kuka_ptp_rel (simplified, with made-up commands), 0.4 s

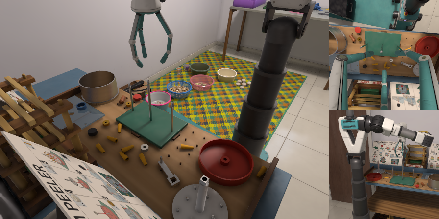R joints 42 63 -48 134 74 -102 -4, 421 -280 295, 0 0 -100, 42 91 0, 69, tips 0 -40 200, 36 21 200, -36 21 200. Torso joints 539. Base. Camera 866 172 567, -60 -53 -60, -65 76 -2

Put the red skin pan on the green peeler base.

PTP_REL {A1 -0.02, A2 -0.26, A3 -0.12, A4 -0.18, A5 -0.20, A6 -0.02, A7 0.01}
GRIP(56.2)
SET_thumb({thumb_x 0.0, thumb_y 7.5, thumb_z 0.0})
SET_index({index_x -7.3, index_y -4.0, index_z -0.3})
SET_middle({middle_x 6.4, middle_y -4.1, middle_z -0.3})
